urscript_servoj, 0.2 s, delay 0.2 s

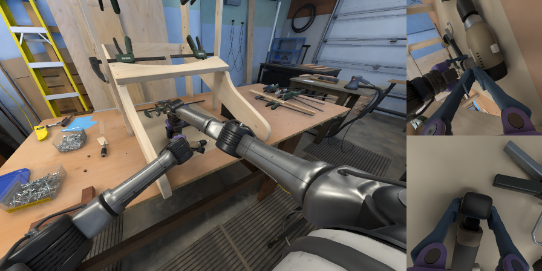R joints 74 8 -54 32 -134 69 19, 766 -209 26, 42 0 -91, 0 -100 1, 52. L joints 60 -14 -72 66 4 -64 150, 608 -196 69, 81 -29 -51, -48 18 -86, 0. Torso joints 173. Camera 115 -41 461, 72 -40 -57, -48 -88 0
servoj([1.2888, 0.1470, -0.9502, 0.5635, -2.3458, 1.2055, 0.3305]) # right
rq_move(123) # right
servoj([1.0528, -0.2412, -1.2605, 1.1465, 0.0690, -1.1090, 2.6267]) # left
rq_move(255) # left
set_torso([0.173])

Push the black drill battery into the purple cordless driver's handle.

servoj([1.3297, 0.0889, -0.9437, 0.4196, -2.3332, 1.1575, 0.2707]) # right
rq_move(148) # right
servoj([1.0426, -0.2469, -1.2667, 1.1144, 0.0808, -1.0895, 2.6252]) # left
set_torso([0.172])
